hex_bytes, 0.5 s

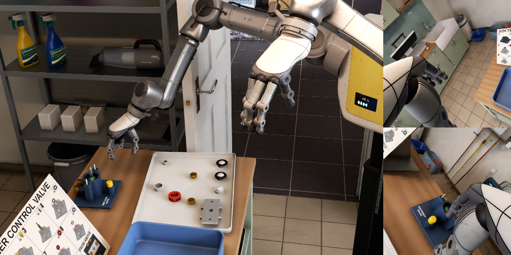R -283 941 1480, -2 100 0, -94 -2 -34, 36, tips 13 15 134, 16 87 135, 6 47 80, -11 43 71. L 122 469 867, 0 100 0, 70 0 71, 104, tips 9 10 133, 25 -112 135, 7 -113 135, -11 -113 131. Base. Camera 1096, -3 50 87, 100 5 0

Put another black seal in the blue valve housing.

93F2587F57DF80B70FA6E8008008008008008008008008008008008007FE7FE801800800800000800800800800800800800800800800800800800800803
